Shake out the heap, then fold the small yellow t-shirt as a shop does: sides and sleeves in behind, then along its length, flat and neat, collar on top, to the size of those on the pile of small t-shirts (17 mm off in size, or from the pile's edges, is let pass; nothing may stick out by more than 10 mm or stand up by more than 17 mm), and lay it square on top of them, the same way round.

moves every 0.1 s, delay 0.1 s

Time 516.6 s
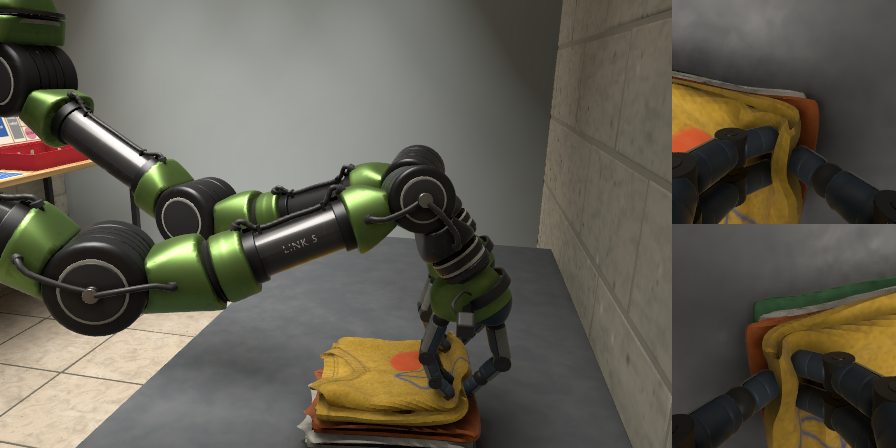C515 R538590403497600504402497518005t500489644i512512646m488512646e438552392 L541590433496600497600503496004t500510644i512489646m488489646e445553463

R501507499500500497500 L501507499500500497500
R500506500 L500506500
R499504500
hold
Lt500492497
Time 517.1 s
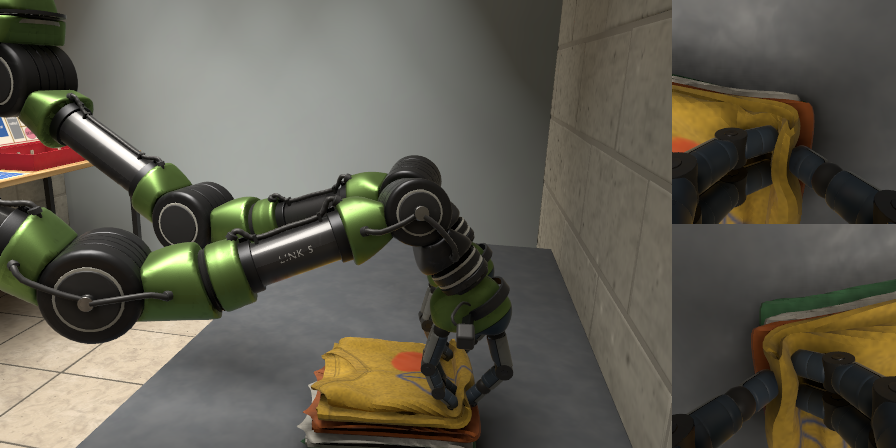C515 R539593403500600504402500518005t500489644i512512646m488512646e437554392 L542593432500600497600500496004t500510644i512489646m488490646e444554463

hold
Lm500507497
hold
Li500507497
hold
R499501500 L499501500
R499503500 L499503500i500507498
R499504500t500506498i500495498m500495498 L499504500t500495498i500505498m500505498
R500503500t500499500i500501500m500501500 L499504500t500502500i500499500m500498500
R500502500t500494502i500504501m500504501 L500502500t500506502i500495501m500495501
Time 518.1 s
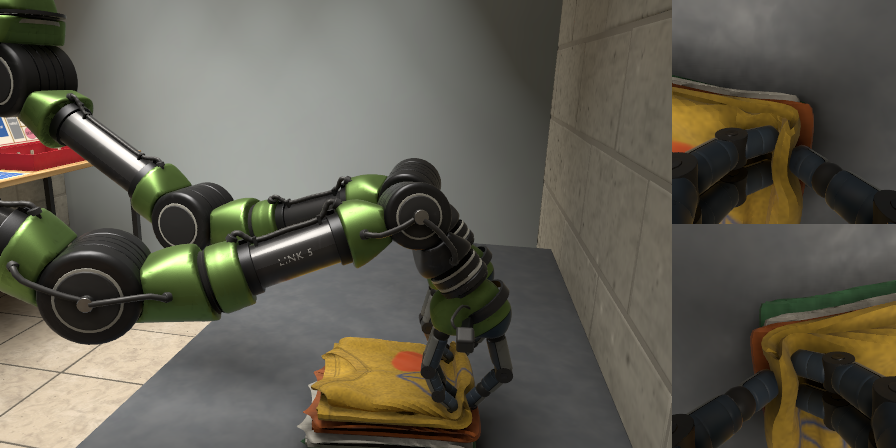C515 R539594403500600504402500518006t500489644i512512646m488512646e437554392 L542594432500600497600500496004t500511644i512489646m488490646e444555463

R502500499t500492501i500506501m500506501 L501500500500499500500t500507502i500494501m500493501
R503500499t500492501i500507501m500507501 L503499500t500508501i500492501m500493501
R504499499500499500500t500494500i500506501 L504499500i500493500m500494500
R504499499t500496500i500508500m500507500 L505499500t500505500i500491500m500492500
R504499499t500497500i500508500m500507500 L505499501i500492500m500492500
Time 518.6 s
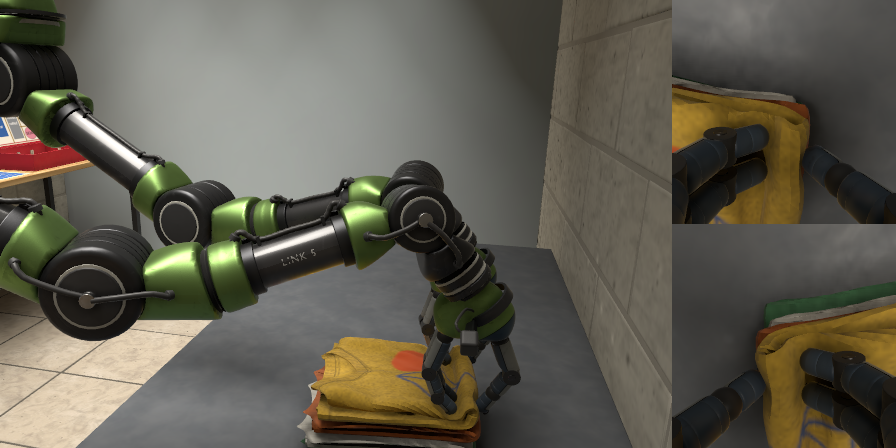C515 R540594403500600504402500518022t500479646i512519647m488518647e438553392 L543594432500600497600500497021t500520646i512482646m488482646e445553463

R504499499t500496500i500509500m500508499 L505499501t500504500i500491501m500491500
R504499499500500499500t500496500i500508500m500508499 L504499501t500504500i500491500m500491500
R504499499t500496500i500508500m500507500 L504498500500500499500t500505500i500492500m500492500
R504499499t500495500i500508500 L504499500t500505500i500492500m500492500
R504498499499500499500t500495500m500502501 L504498500t500505500i500494500m500493500
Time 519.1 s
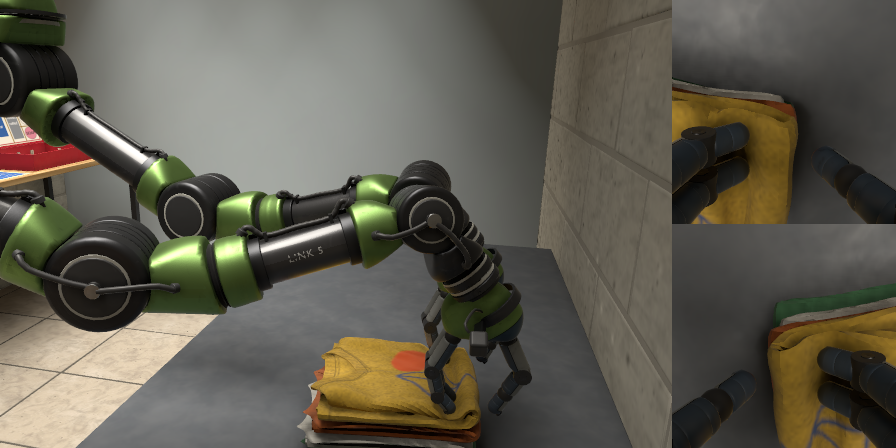C515 R542594402501600504401500517038t500474646i512529646m488528646e439550391 L545594432500600497600500497039t500526646i512470646m488471646e447551463

R503498499t500494500i500507500m500503500 L503498500500500499500t500506500i500493500m500493500
R502497499m500502500 L502498500i500495500
R501497499500500498500t500496500i500505500m500503500 L501497500t500504500i500496500m500496500
R500496500t500498500i500503500 L500495500500500499500m500501500
R499494500500500499500t500498500m500502500 L499493500t500502500i500500501
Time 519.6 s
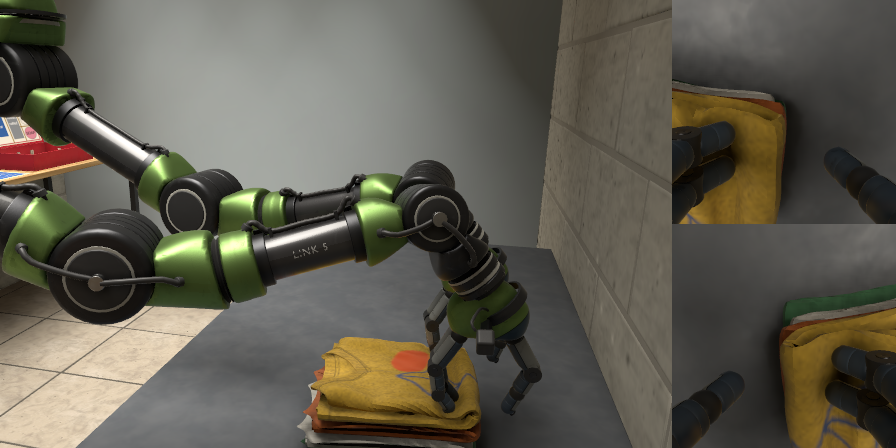C515 R544594402501600503401501517051t500466646i512537646m488533646e440548391 L547594432501600497600499497054t500534646i512462646m488463646e448549463

R498489500i500498500 L498489500i500503501m500503501
R497485501t500498500m500502500 L497486500t500502499i500503500m500501500
R496481501 L496482500t500502500
R495480502 L495480500t500501500
R493483501 L493482500
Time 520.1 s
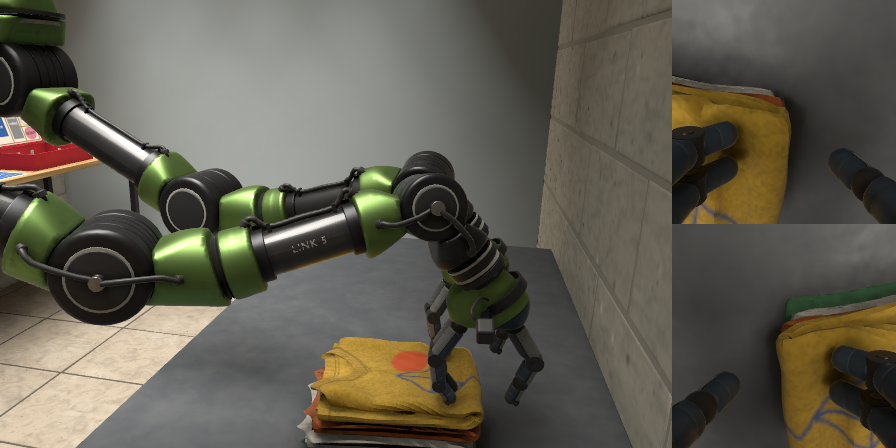C515 R544590402502600503402502517055t500464646i512537646m488535646e440549392 L547590432501600497600499497055t500536645i512464647m488465646e448549463

R490487502t500499500m500501500 L490487500500500499500t500501500i500499500m500499500
R485489502500500499500 L485489501
R481489502t500498500i500501500m500502500 L480489501500500498500i500498500m500498500
R476487502500500498500 L474487502t500501500
R471487502500500498500t500498500m500502500 L471487502500500498500t500502500
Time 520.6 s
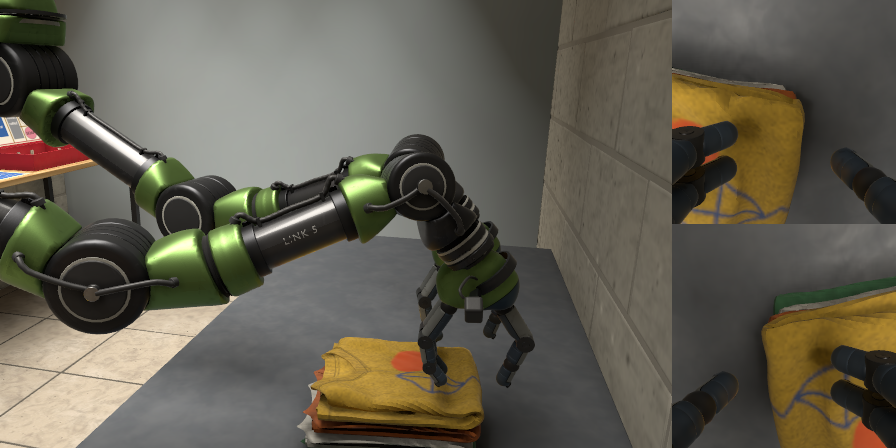C515 R540585403503600503402503517056t500463645i512536646m488536646e438552392 L543585432502600497600497497057t500537645i512464646m488464646e445553463

R468489503499500498500 L468489503500500498500i500499500
R467491503499500498500t500498500i500502500m500502500 L467492504500500498500i500498500m500498500
R467494502500500498500 L467494505499500498500t500501500
R466495502 L466496506t500501500
R466497502500500498500t500499500 L466496507499500499500t500501500
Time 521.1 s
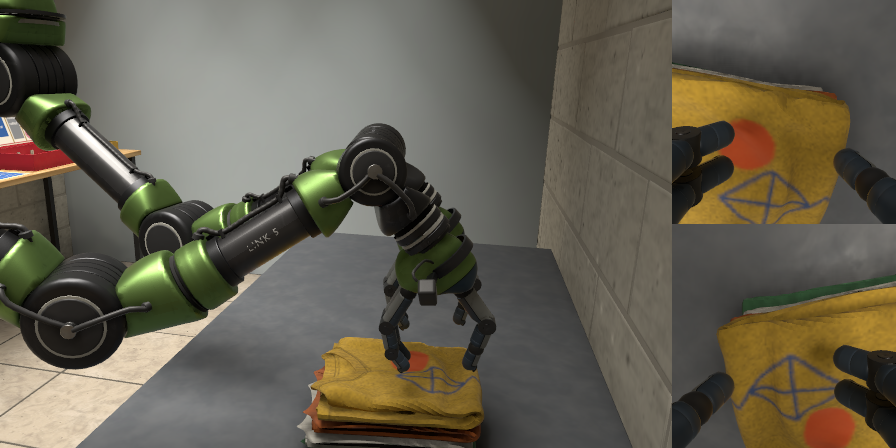C515 R528580404507600503402506517061t500460645i512538646m488538646e429565392 L531580434506600496600494497061t500539645i512462646m488462646e436565464

R465497502t500499500i500502500m500502500 L465497507500500499500t500502500i500498500m500499500
R465498502500500498500t500499500 L465497507500500498500
R465498502t500498500 L465498507m500498500
R465498501501500499500 L465498506499500498500t500501500
R465499501501500499500t500499500 L465499506
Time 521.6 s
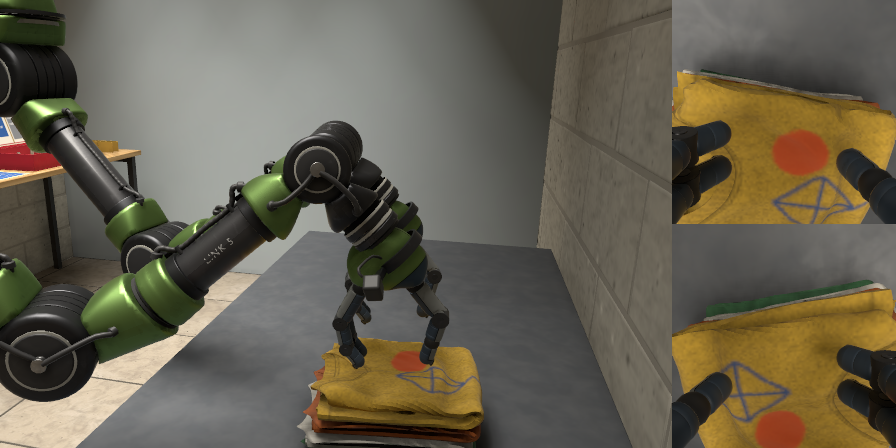C515 R516580404510600503402509517064t500459645i512540646m488540646e421572392 L519580436509600496600491497064t500541645i512460646m488461646e429573466

R465500502500500498500 L466500506499500498500
R465501502500500498500 L467501506500500498500
R468503503500500497500 L469503505500500498500
R472505502 L472505503500500498500
R477506502499500498500 L477506502500500498500
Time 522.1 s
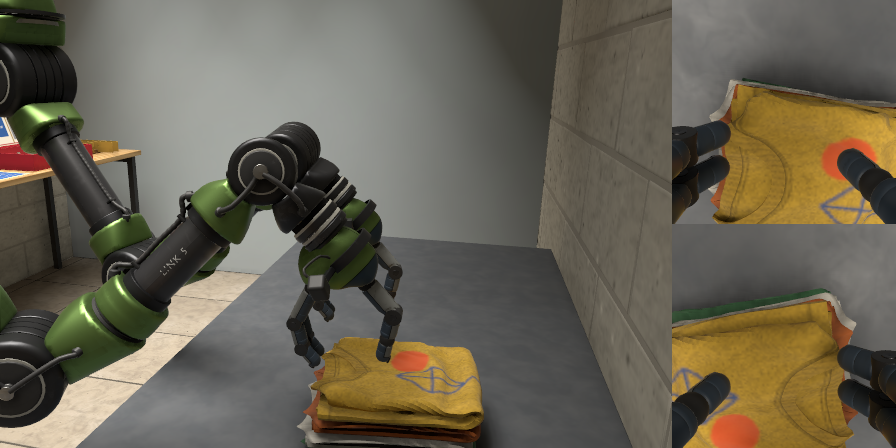C515 R503580405513599503402512517065t500458645i512540646m488540646e412580392 L506580438511599495599488497065t500542645i512460646m488460646e420580468

R483505501 L482506501
R489503501 L489503501500500499500
R494502501
L497500500
hold
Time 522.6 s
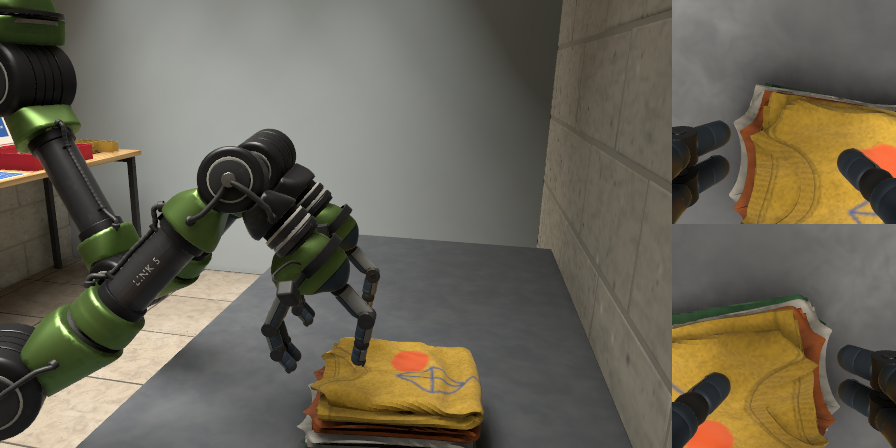C515 R497582406514599503402514517065t500458645i512540646m488540646e406584392 L500582439514599495599486497065t500542645i512460646m488460646e414584470

hold
hold
Rt500501500 L500500500500500501500t500499500m500501500
R500500500501499501500t500503500i500498500m500497500 L501501501500501502500
R500501499501499503500t500504500i500497500 L502502501500501503500t500496500i500503500m500503500
R501503499501498505500m500497500 L503503501500501504500m500503500
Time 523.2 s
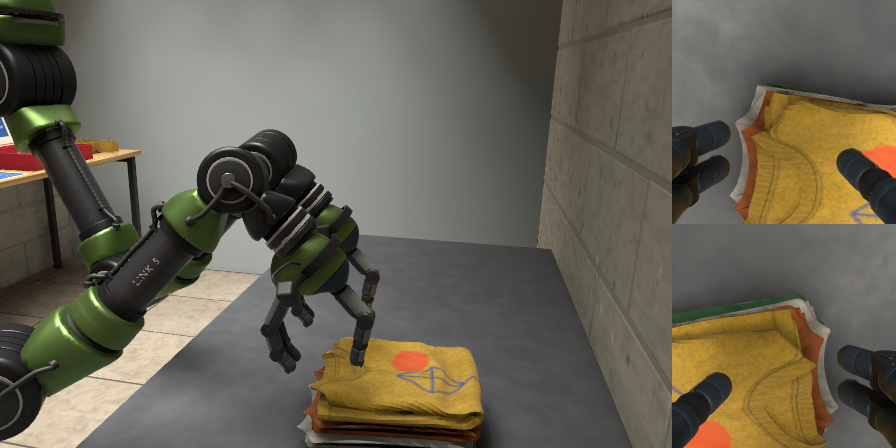C515 R497582406513599503402512517061t500461645i512539646m488538646e407583392 L500582439512599495599488496063t500540645i512460646m488460646e415584470

R501504499501498506500t500502500 L503504501500502506500t500496500i500505500m500505500
R501506499501498507500t500506499i500496500m500496500 L503506501501502507500i500502500m500502500
R501507499501498508500t500505500i500495500m500495500 L503508501501502508500t500494499i500505500m500505500
R501509499501498508500t500505500m500495500 L503509500500502508500t500495500i500505500m500505500
R501509499501498508500t500504500i500496500m500495500 L503510500500502508500t500495500i500505500
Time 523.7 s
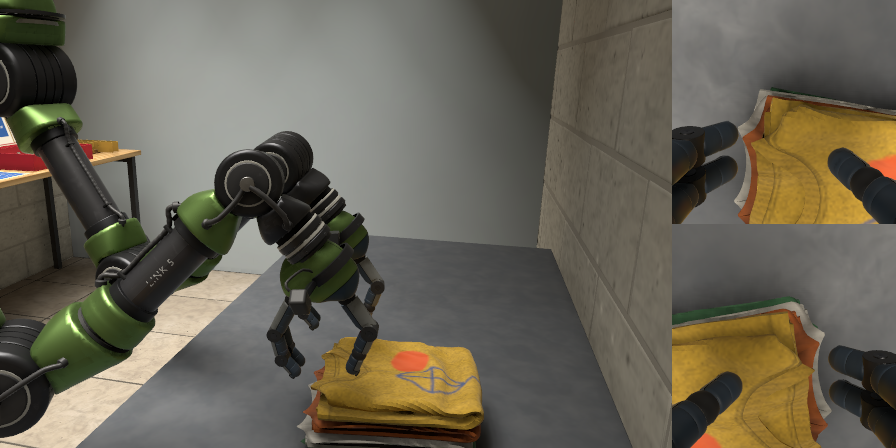C515 R497585405504600505401503514050t500467645i512534646m488533646e410581391 L501585439503600495600497494050t500533645i512466647m488466646e418582470

R500511499501498507500t500505500i500495500m500495500 L502511500500502508500t500496500i500505500m500505500
R500512500501498506500m500495500 L501512501500502506500t500496500i500505500m500505500
R500513500t500503500i500496500m500496500 L500513501500501504500i500505500
R500513500t500501500i500499500m500499500 L499513500500501502500t500498500i500502500m500501500
R499513500500500501500t500505499i500497499m500497499 L499513500t500494499i500504499m500504499
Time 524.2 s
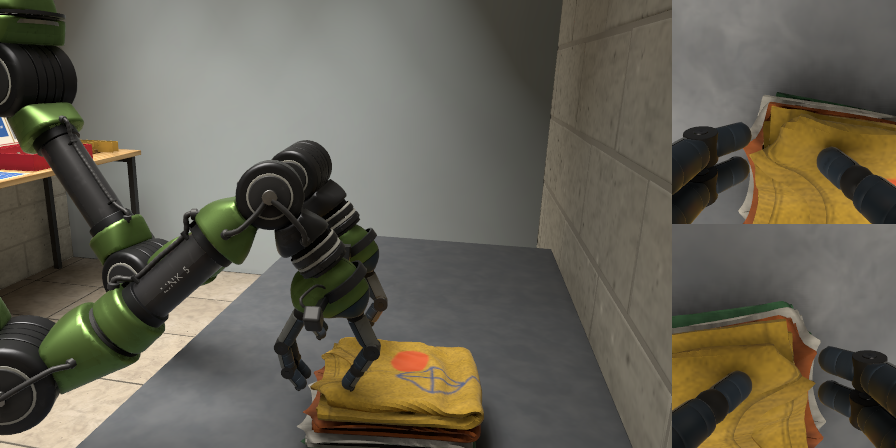C515 R498589405496600506401495512039t500472645i512529646m488528646e412580391 L502590439495600495600505492039t500529645i512472647m488472646e420580470

R499511500t500501500i500499500m500499500 L499511500t500499500i500501500m500501500
R499509500t500503500i500497500m500497500 L499509500t500496500i500504500m500503500
R499506500t500500501i500501500m500500501 L499506500t500502501i500500501m500500501
Rt500499501i500499501
Rt500498500
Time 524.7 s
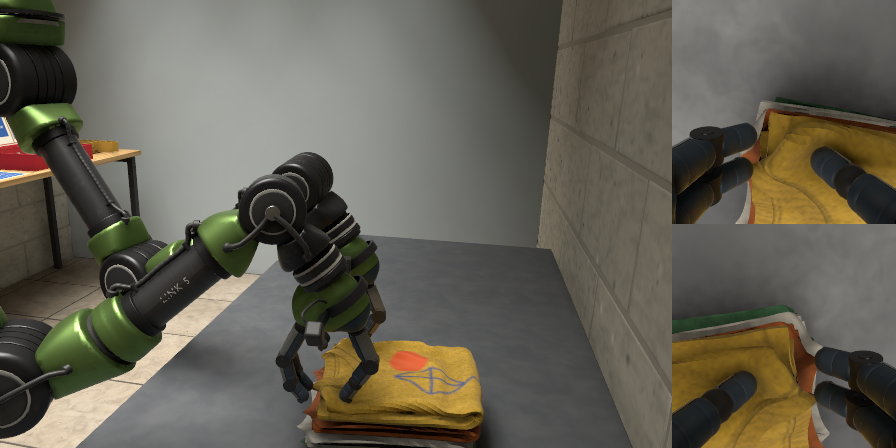C515 R498593405495600506401495512035t500475645i512527646m488526647e410581390 L502594439494600495599505491034t500526645i512475647m488474646e419581471

Rt500498500 Lt500502500i500499500
Rt500498500
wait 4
R500499500i500499500m500499500 L500499500t500498500i500502500m500502500
R501499500t500504499i500496499m500496499 L501499500t500497499i500503499m500503499
R502499500t500503500i500496500m500496500 L502499500t500497500i500504500m500504500
R502499499t500502500i500498500m500498500 L502500500i500502500m500502500
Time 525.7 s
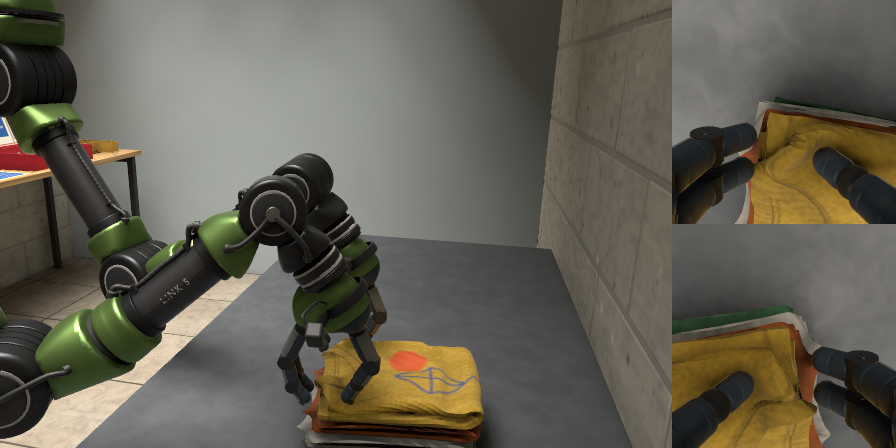C515 R498593405495600506401495512032t500475645i512524646m488524647e410581390 L503594439494600495599505491032t500525645i512476646m488476646e419581471

R502500499t500505499i500496499m500496499 L502500500t500496499i500504499m500504499
R502500499t500504500i500495500m500495500 L502500500t500496500i500505500m500505500
R503500500t500504500 L502499500
Rt500503501 L502499500t500497501
R501499500t500502499i500498499m500498499 Lt500498500
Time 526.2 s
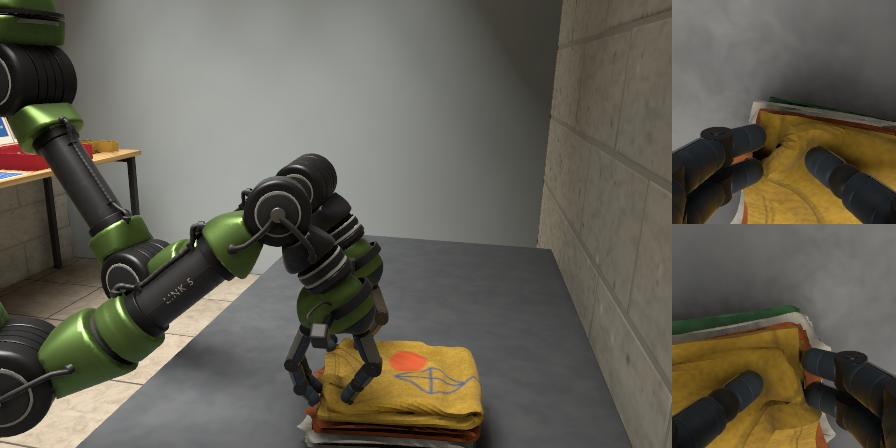C515 R499593405495600506401495512023t500479645i512519647m488519647e411581390 L504594439494600495599505491023t500521645i512481647m488481646e420581470

Rt500506498i500495498m500495498 Lt500495499i500505499m500504499
Rt500506498i500494498m500494498 L500500500t500493498i500506498m500506498
Rt500505499 Lt500495498
Lt500498500i500502500m500503500
Ri500499500m500499500 L499499500t500501501m500500501
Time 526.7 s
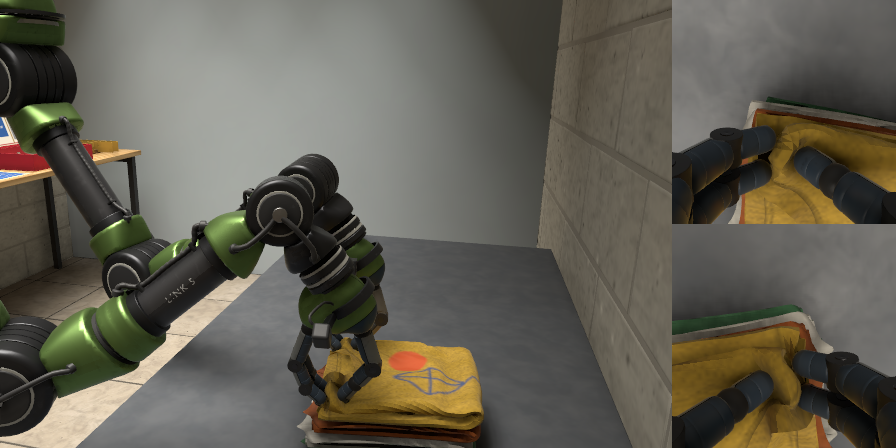C515 R500593405495600506401495512011t500485644i512513645m488513645e411581390 L504594439494600495599505491011t500514644i512487645m488486645e420581470

Rt500500501i500500501m500500501 Li500499501
Rt500499501i500501501m500501501
Rt500498501
Lt500501500
R500500500
Ri500501501m500501501 L500499500m500499500
R501500500t500501501i500500501m500500501 L501500500t500499501m500500501
R502499499t500501500i500499500m500499500 L502500500t500499500i500501500m500501500
R503499499t500505498i500495498m500495498 L502500500t500496499i500504499m500504499
Rt500507497i500494498m500494498 L503499500t500494498i500506499m500506498
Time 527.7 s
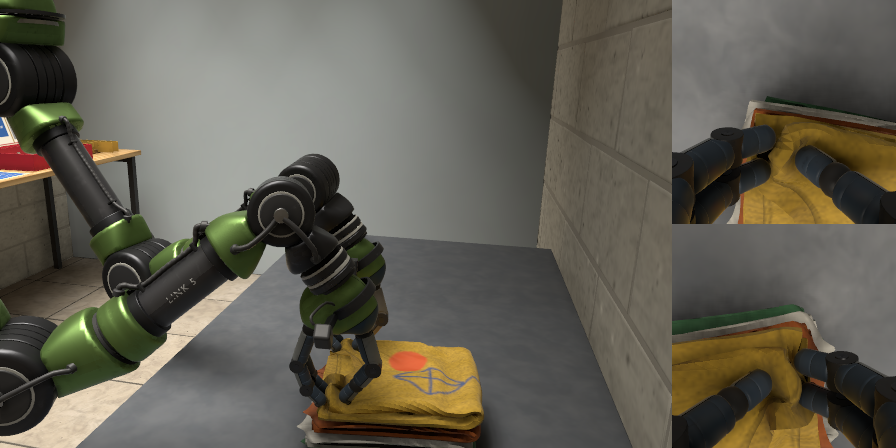C515 R500593405495600506401495512012t500485645i512514646m488514646e412580390 L505594439494600495599505491012t500515645i512487646m488486647e420580470

R502499500t500506498
L502499500t500496499m500504499
Lt500497499i500503499m500504499
R500500500t500502500i500497500m500498500
Li500503499
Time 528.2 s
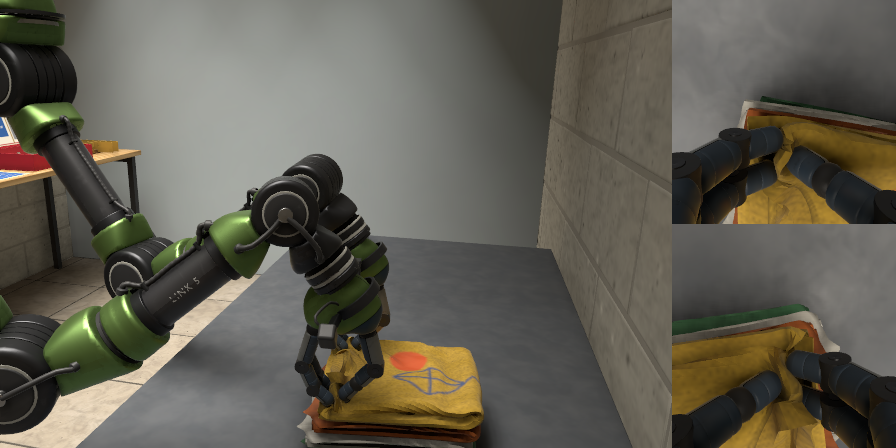C515 R501593405495600506401495512003t500490643i512510645m488509645e412580390 L506594439494600495599505491003t500510643i512491645m488490645e421580470

Rt500502499i500497499 Lt500498499
Rt500503499i500497499m500497499
hold
Lt500498500
hold
Ri500497499
Lt500498499i500503499m500503499
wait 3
Lt500498500
hold
hold
Lt500498499i500503499
hold
hold
Lm500503500
hold
hold
Lm500503499
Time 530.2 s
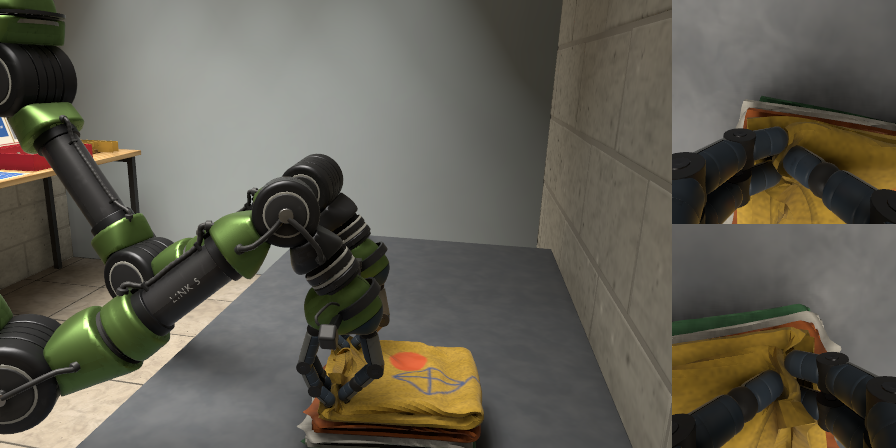C515 R501594405495600506401495512000t500491643i512509645m488508645e412580390 L506594439494600495599505491000t500508643i512494645m488493645e421580470

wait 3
R499498500 L499499500
R499497500 L499497500
R499495500 L499496500
R499494500 L499494500
R499493500 L499493500
R498492500 L499492500
R498491499 L498491500
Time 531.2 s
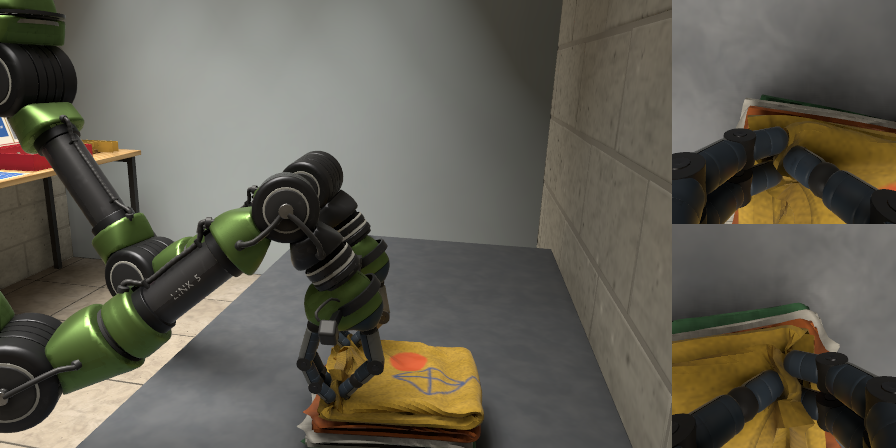C515 R501592405495600506401495512000t500491643i512508645m488507645e413579390 L506592439494600495599505491000t500508643i512494645m488493645e422580470

R497491499 L497491499t500497499
R497491499 L496491499
R497492499 L496492499
R497494499 L497494499
R497495499 L497495499
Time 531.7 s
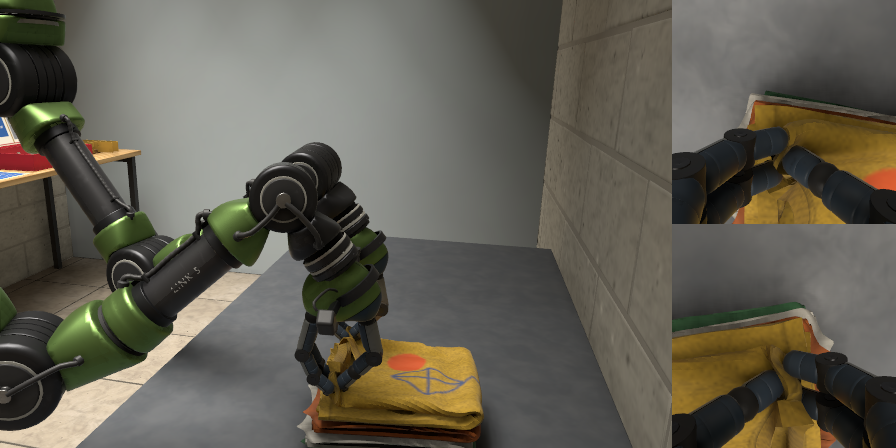C515 R501589404496600506401495512000t500491643i512508645m488507645e414579390 L505589439494600495599505491000t500508643i512494645m488493645e422579469

hold
R498498499
L499499500
hold
hold
hold
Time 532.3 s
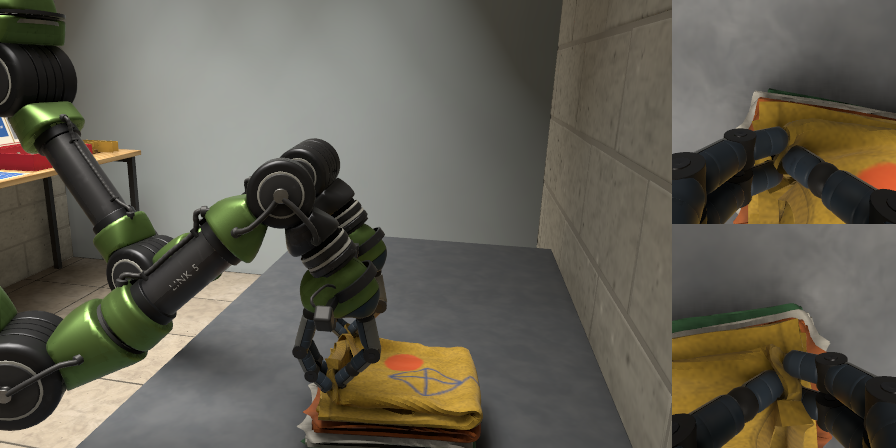C515 R500588404495600506401495512000t500491643i512508645m488507645e414579390 L505588439494600495599505491000t500508643i512494645m488493645e423579469

L498500500
R498500500 L497500500
R496501500 L496501500
R495502499 L495501500
R494503499 L494502499
R495504499 L494503499
R495505499 L494504499
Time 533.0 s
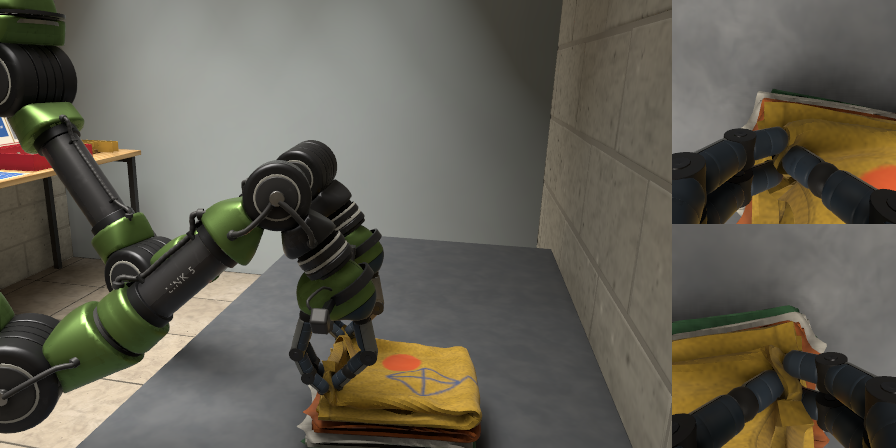C515 R499589404495600506401495512000t500491643i512508645m488507645e413579390 L503589438494600495599505491000t500508643i512494645m488493645e422579469

R496505499 L496505500
R496506500 L496505500
R497506500 L497506500
R497506500 L497506499
R498506500 L498506500
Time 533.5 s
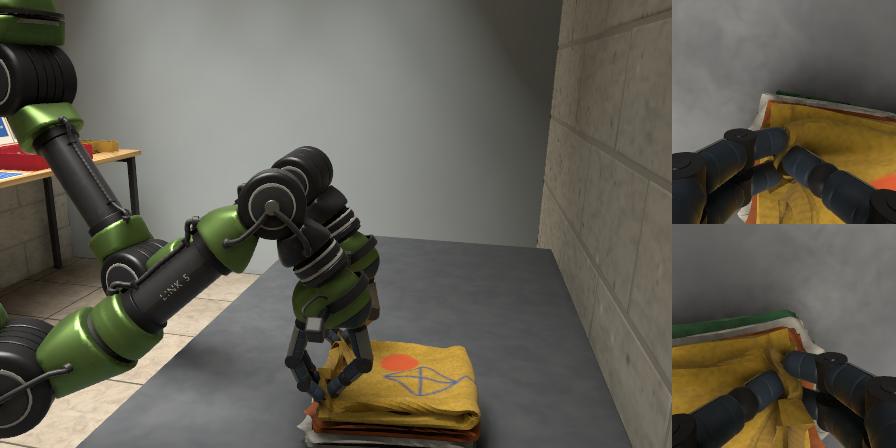C515 R498591404495600506401495512000t500491643i512508645m488507645e411581390 L502591438494600495599505491000t500508643i512494645m488493645e420581470

R498505500 L498505500
L499504500
R499502500
hold
hold
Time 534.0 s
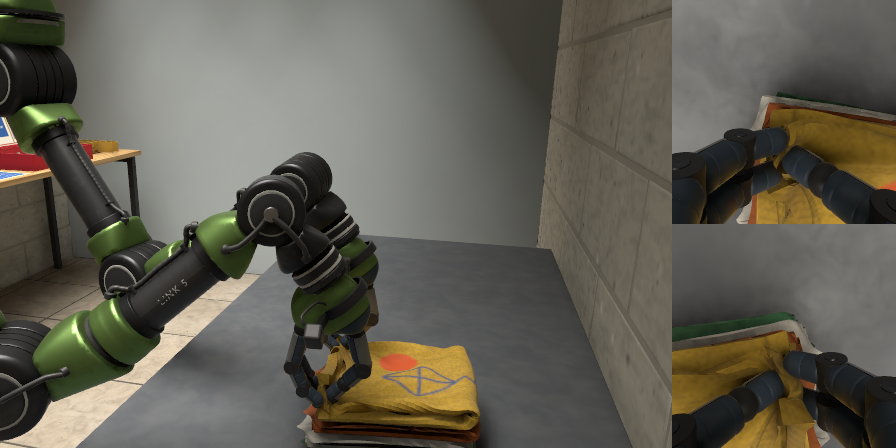C515 R498593404495600506401495512000t500491643i512508645m488507645e410582390 L502593438494600495599505491000t500508643i512494645m488493645e419581470

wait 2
Lt500499500i500501500m500501499
Lt500504501i500496501m500497500
R498499500t500500501i500499500m500500501 L498499500t500506502i500493501m500494501
R497499500t500495502i500504501m500505502 Lt500508502i500491501m500492501
R496499500t500492502i500507501m500508502 L497499500t500506501m500493501
R496499500i500507501 L496499500t500505501i500495501m500495501
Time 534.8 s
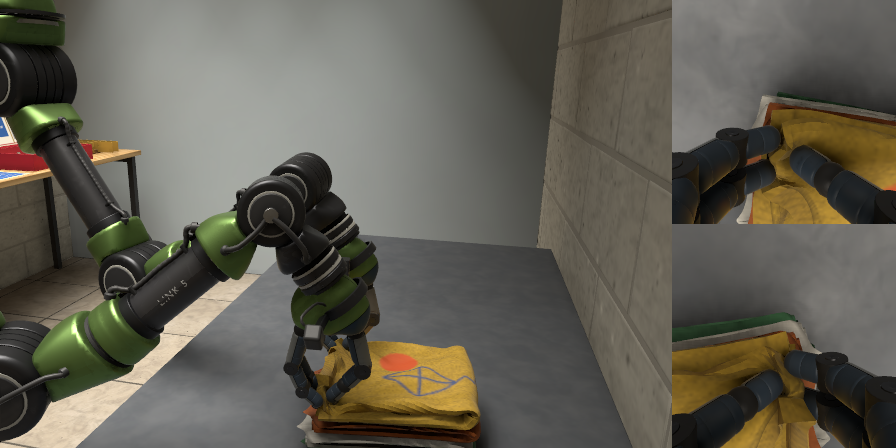C515 R497593404495600506401495512002t500490644i512509646m488508646e410582390 L502593438494600495599505491009t500513645i512488646m488488646e419581470

R496499500t500492501i500507500m500507500 L495499501t500504500i500496500m500496500
R495499501t500496500i500504500 L495499501t500505500i500495500m500496500
R495499501t500495500i500505500m500506500 L495499501t500505500m500496500
R495499501i500504500m500505500 L495499500t500504500i500496500m500496500
R495499500t500495500i500506500m500506500 L495499500t500504500i500496500m500496500
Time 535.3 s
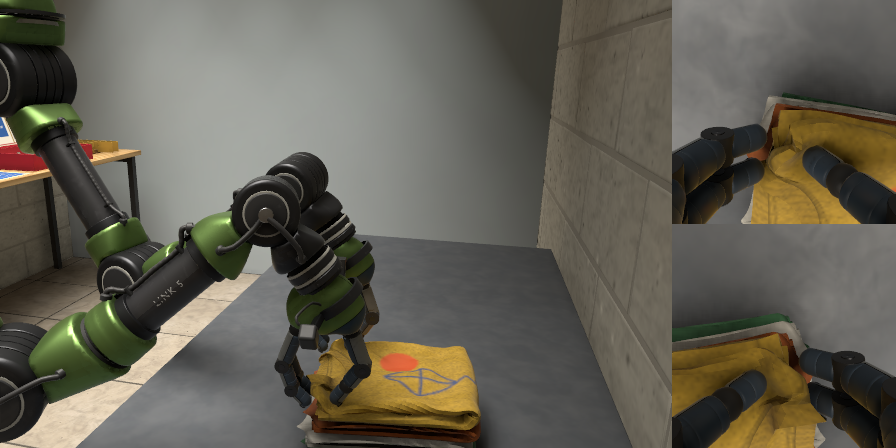C515 R496593404495600506401495512021t500480645i512518646m488518646e409582390 L500593438494600495599505491023t500521645i512480646m488481647e418582470

R495499500 L495499500t500504500i500496500m500496500
R494500500t500495500i500505500m500505500 L494500500t500505500i500495500m500495500
R494500501t500496500i500504500m500504500 L494500501i500496500m500496500
R495500501t500495500i500505500m500505500 L494500501t500505500i500495500m500495500
R495499501t500496500m500504500 L495499501i500496500m500496500
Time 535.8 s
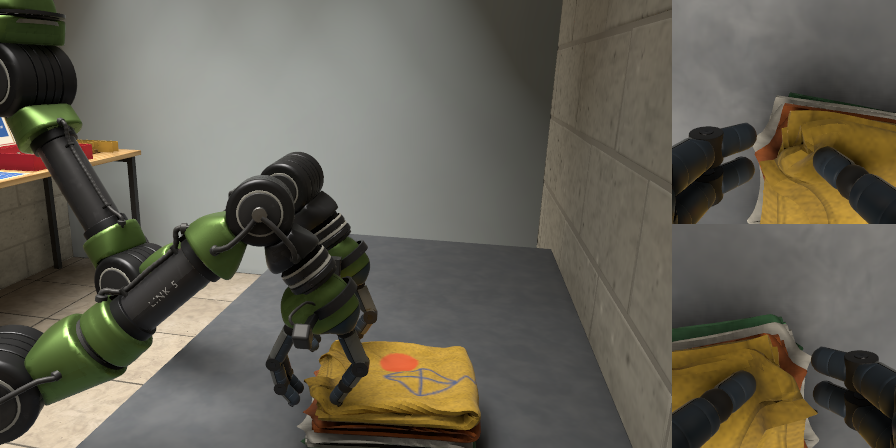C515 R494593404495600506401495512035t500474645i512526647m488525647e408583390 L499593438494600495599505491036t500527645i512474646m488474647e417583470

R495499500t500495500i500505500m500505500 L495499500t500505500i500495500m500495500
R495498500 L495498500
R496497500 L496497500t500502500
R498495500 L498495500
R499493500 L499493500
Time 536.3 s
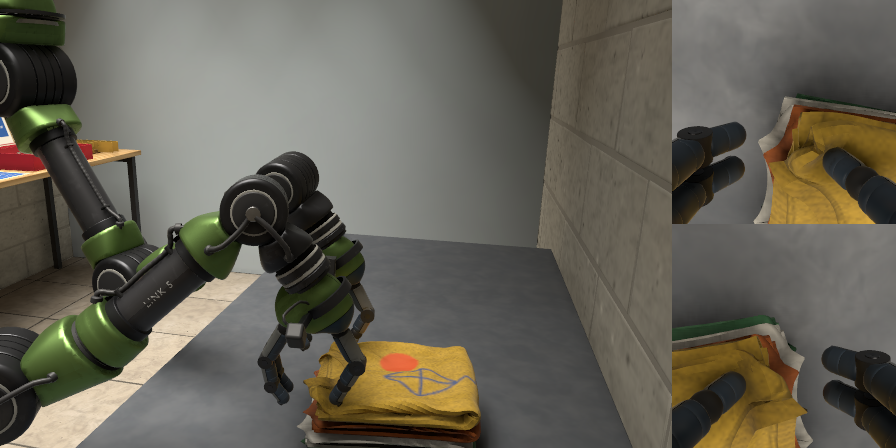C515 R493593404495600506401495512046t500468645i512531647m488531647e407584390 L497593439494600495599505491047t500533645i512469646m488469647e416583471

R499492500 L499492500
R499493500 L499493500
hold
hold
hold
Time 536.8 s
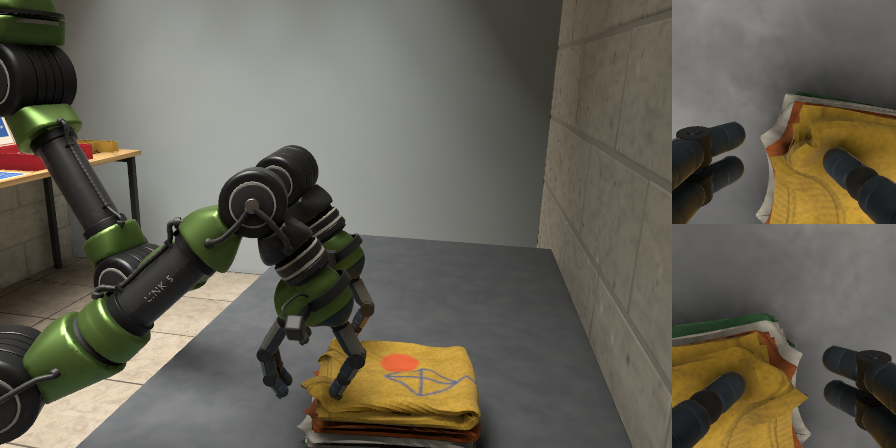C515 R493591404495600506401495512047t500468645i512532647m488532647e408583390 L497591438494600495599505491047t500533645i512468646m488468647e417583470

hold
R498499501 L498500500
R497500501 L497500501
R495500501 L496500501
R494500501 L494500501
R493500502 L493501501
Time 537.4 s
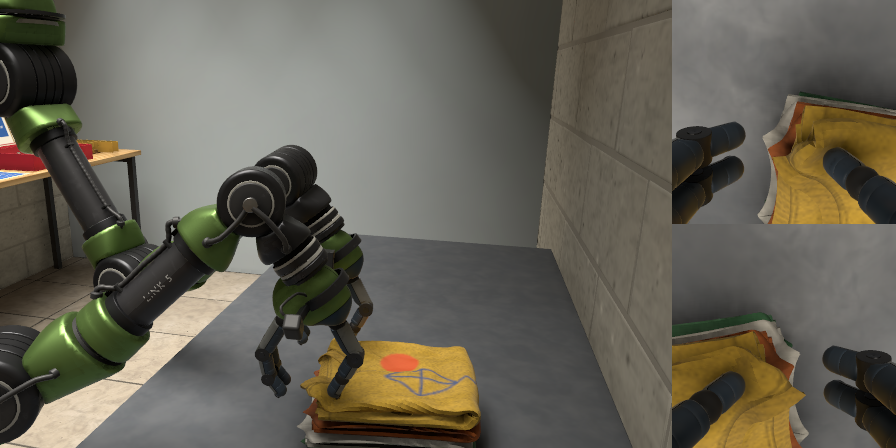C515 R492591404495600506401495512047t500468645i512532647m488532647e407583390 L496591439494600495599505491047t500533645i512468646m488468647e416583470

R493501502 L492501501
R493501503 L492502501
R493502503 L492502501
R493502503 L491502501
R493502502 L491502501
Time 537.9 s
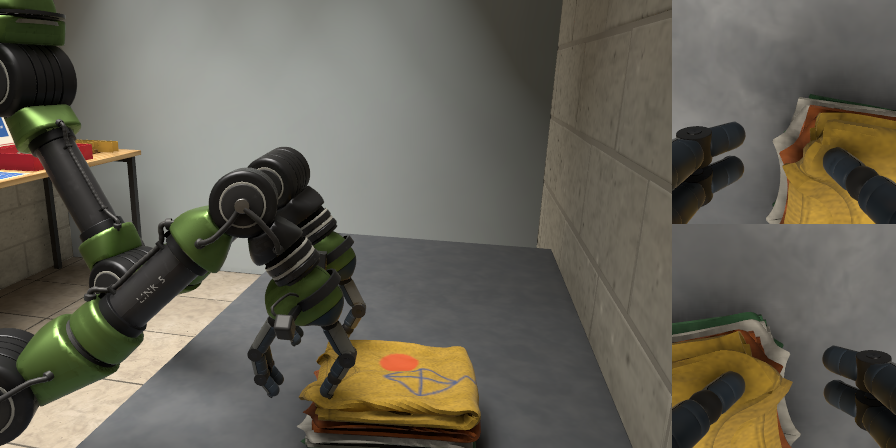C515 R490591405496600506401495512047t500467645i512532647m488532647e406584390 L494592439494600495599505491047t500533645i512468646m488468647e414584471

R493502502 L491502500
R494502502 L491502500
R494502502 L491502500
R494502502 L491502500
R495502502 L492502500
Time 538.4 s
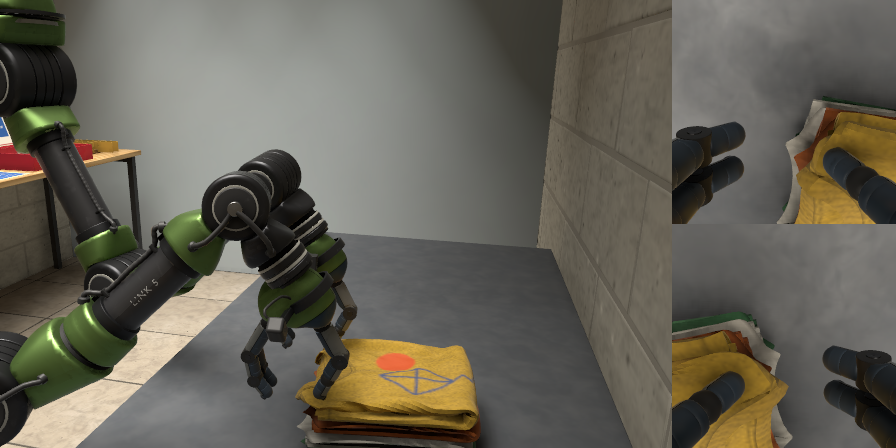C515 R488592406495600506401495512047t500467645i512532647m488532647e404585390 L491593439494600495599505491047t500533645i512468646m488468647e412586472

R495502501 L493502500
R496501501 L494501500
L495500500
R498498501 L497498500
R498496500 L498495500
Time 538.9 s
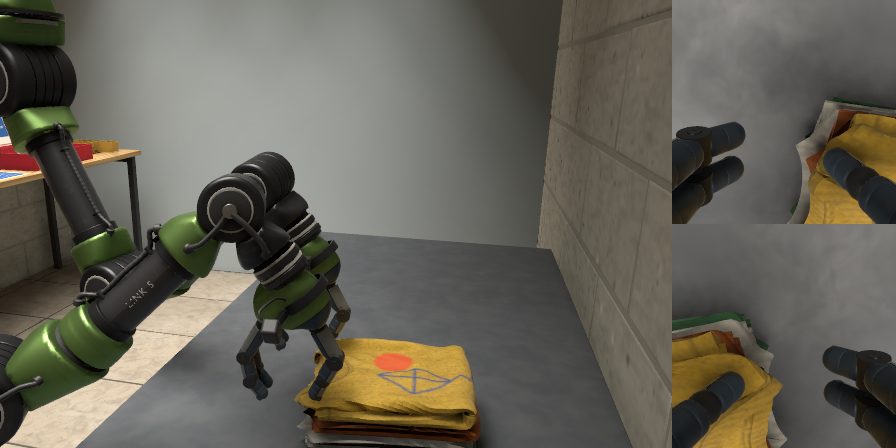C515 R486593406495600506401495512047t500467645i512532647m488532647e402586390 L488593439494600495599505491047t500533645i512468646m488468647e410587472

R499492500 L499490500
R499488500t500499500i500501500m500501500 L499487500t500501500i500499500m500499500
R499486500 L499485500
R499485500t500496500i500504500m500504500 L499484500t500504500i500496500m500496500
R501485500 L500485500
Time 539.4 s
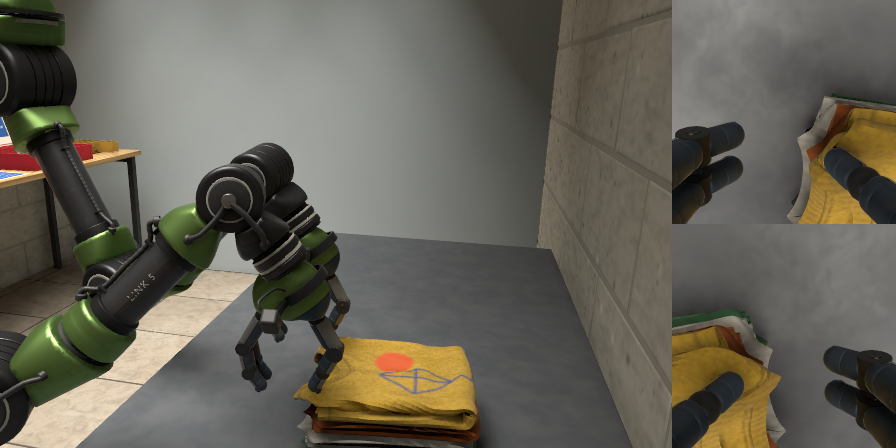C515 R486590406495600506401495512049t500467645i512532647m488532647e404585390 L488590439494600495599505491049t500534645i512468646m488468647e411586471

R502486500t500496500i500504500m500504500 L502486500t500504500i500496500m500496500
R504487499t500496500i500504500m500504500 L505487500t500504500i500496500m500496500
R506488499t500496500i500504500m500504500 L508487500t500504500i500496500m500496500
R509488499t500495500i500505500m500505500 L510488499t500505500i500495500m500495500
R511489499 L512489499
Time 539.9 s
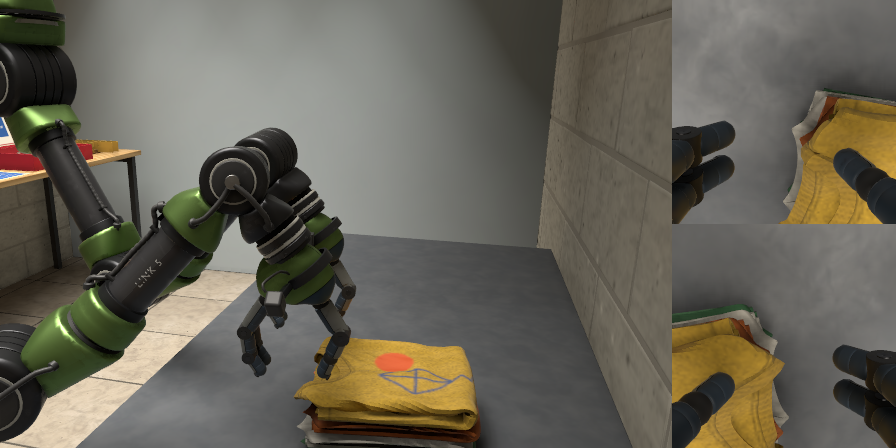C515 R488585406495600506401495512061t500460645i512538647m488538647e407583391 L490584439494600495599505491061t500540645i512462646m488462647e415584470

R513491498t500495500i500506500m500506500 L515490499t500505500i500494500m500495500
R515492498i500504500m500504500 L516492499i500496500
R515493498t500495500i500505500m500505500 L517493498t500505500i500495500m500495500
R515495498 L516495498m500496500
R512496499t500497500i500503500m500503500 L513497499t500503500i500497500m500496500
